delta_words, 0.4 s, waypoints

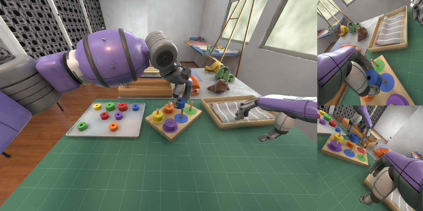R 274 239 214, -7 98 16, -36 -18 92, 60, tips 15 9 125, 21 84 125, 4 84 125, -13 85 122. L 89 245 349, -1 100 0, -72 0 -69, 40, tips 16 -16 125, 23 -71 125, 6 -72 125, -11 -43 56. Base. Head 0 37. Camera 361, 0 60 80, 100 0 0

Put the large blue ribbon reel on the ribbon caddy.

R right 0t500500500i500500500m500500500r500500500 L right 18 down 6 near 1 tipaway 0 close 15t500484497i500507498m501509497r500500500 B500500500 E500500
